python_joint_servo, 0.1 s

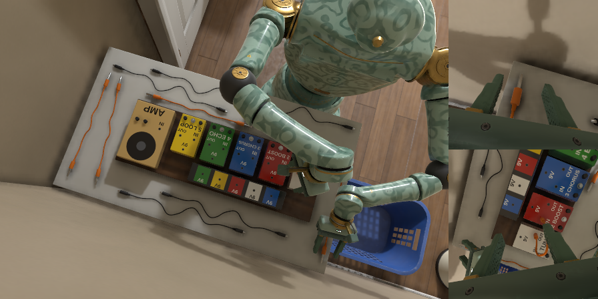R joints 128 11 -86 77 153 -139 -5, 549 -51 1059, 12 -16 -98, -82 -58 0, 58. L joints 85 31 -82 93 43 -82 -78, 713 156 840, 82 7 -57, 10 -100 1, 58. Torso joints 196. Base. Camera 686 -208 1944, -16 -6 -98, -33 94 0
right.servo_j([2.227, 0.185, -1.506, 1.352, 2.670, -2.418, -0.089])
right.gripper.move(0.058)
left.servo_j([1.481, 0.549, -1.436, 1.630, 0.751, -1.431, -1.364])
left.gripper.move(0.058)
torso.move(0.196)
base.move(0.000, 0.000, 0.000)

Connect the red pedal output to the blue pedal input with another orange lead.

left.servo_j([1.475, 0.558, -1.437, 1.639, 0.745, -1.429, -1.360])
left.gripper.move(0.026)
